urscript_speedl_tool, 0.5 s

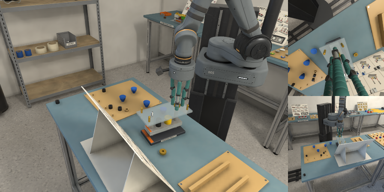R 155 544 796, 0 100 0, 74 0 -67, 32. Base. Camera 678, 1 54 84, 100 -2 0

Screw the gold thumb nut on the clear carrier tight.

speedl(in_tool([0.000, -0.001, 0.001, 0.00, 0.00, -2.20]), a=5)
rq_move(190)
set_base([0.000, 0.000, 0.000])
